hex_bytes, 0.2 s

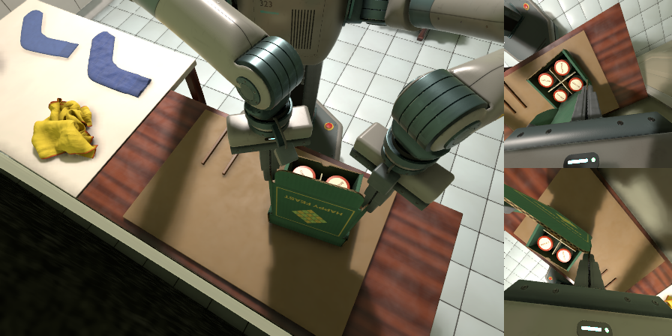R -4 538 273, -1 100 -3, -99 -2 -11, 2. L 181 537 202, -1 100 -3, 66 -2 -75, 2. Camera 746, -7 88 47, 100 7 0

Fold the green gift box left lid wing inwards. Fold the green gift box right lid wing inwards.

7ED7A88047EE81E9C4FFF81B7AE8047EA7C6639FFB
